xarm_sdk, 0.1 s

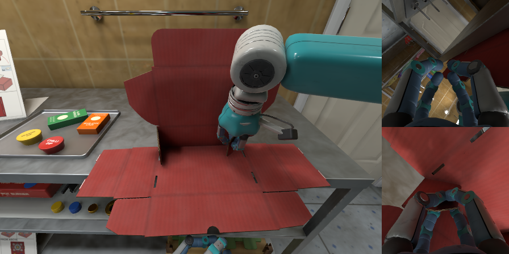R 465 -105 807, 32 -6 -95, -6 99 -8, 1, tips 0 -5 122, 6 0 122, 0 9 123, -8 0 122. L 270 -48 726, 68 -70 -22, 73 68 6, 14, tips 0 13 123, 14 0 123, 0 -14 124, -13 0 123. Base. Head 0 34. Camera 162 0 1056, 83 0 -56, 0 -100 0
right.set_servo_cartesian([465.5, -105.0, 806.9, -174.9, 18.2, -174.7])
right.set_gripper_position(3)
right.move_thumb(0.0, -5.2, 122.4)
right.move_index(6.5, 0.0, 121.9)
right.move_middle(0.0, 8.7, 123.4)
right.move_ring(-8.1, 0.0, 121.9)
left.set_servo_cartesian([269.9, -47.8, 726.1, 164.1, 76.8, 117.5])
left.set_gripper_position(92)
left.move_thumb(0.0, 13.3, 123.0)
left.move_index(13.6, 0.0, 123.1)
left.move_middle(0.0, -13.8, 123.6)
left.move_ring(-13.4, 0.0, 123.2)
base.move(0.0, 0.0, 0.0)
head.move(0.0, 34.4)

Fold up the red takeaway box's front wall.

right.set_servo_cartesian([463.0, -107.3, 787.8, -175.4, 17.1, -174.8])
right.set_gripper_position(0)
right.move_thumb(0.0, 21.2, 101.3)
right.move_index(-28.2, 0.0, 88.0)
right.move_middle(0.0, -27.3, 88.6)
right.move_ring(26.3, 0.0, 90.8)
left.set_servo_cartesian([298.3, -59.6, 733.0, 156.4, 76.5, 111.5])
left.move_thumb(0.0, 13.1, 122.7)
left.move_index(13.3, 0.0, 122.9)
left.move_middle(0.0, -14.2, 123.7)
left.move_ring(-12.9, 0.0, 122.5)
